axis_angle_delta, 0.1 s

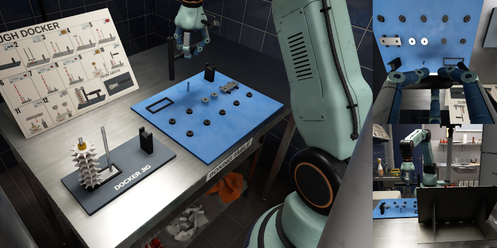R 492 -220 199, 0 -1 -100, 57 82 -1, 26, tips 0 -21 145, 16 5 143, -21 13 146. Base. Camera -13 423 598, 47 -60 -65, -76 -64 4

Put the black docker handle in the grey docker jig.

position: -1.2 5.8 2.1; rotation: 0.78 0.62 0.10 0.5; gripper: 0.8; thumb: 0.0 0.7 -0.2; index: -0.9 -0.2 -0.3; middle: 1.5 -1.0 -0.6
base: 0.0 0.0 0.0
